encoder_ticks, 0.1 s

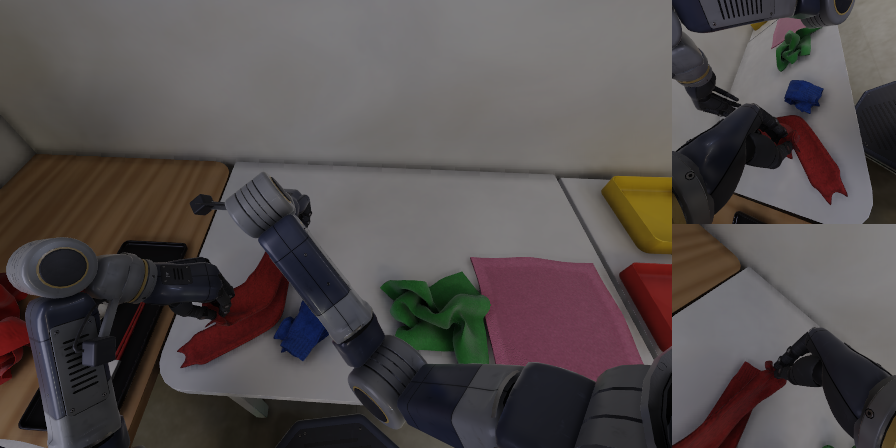R joints -43 38 3 83 -29 -94 41, 509 62 854, 0 0 -100, 99 -16 0, 0, tips 15 41 126, 22 51 126, 9 52 127, -12 47 122, -28 49 109. L joints 57 17 -43 120 56 -115 -53, 343 181 854, 0 0 -100, -32 95 0, 0, tips 17 -46 121, 19 -60 126, 5 -54 124, -13 -51 122, -28 -52 109. Torso joints 516. Base. Head -6 52. Camera 108 -6 1371, 62 -6 -78, -10 -100 0
1555,2482,2081,2994,1713,974,2510,0,15,41,126,22,51,126,9,52,127,-12,47,122,-28,49,109,2694,2247,1562,3418,2685,735,1445,0,17,-46,121,19,-60,126,5,-54,124,-13,-51,122,-28,-52,109,516,0,0,2048,1984,2634

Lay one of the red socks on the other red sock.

1528,2463,2072,3019,1704,952,2535,0,20,82,105,18,28,115,5,37,120,-13,47,122,-28,49,109,2877,2245,1406,3451,2722,736,1438,0,19,-69,108,20,-39,117,5,-47,121,-13,-52,122,-28,-52,109,517,0,0,2048,1985,2634
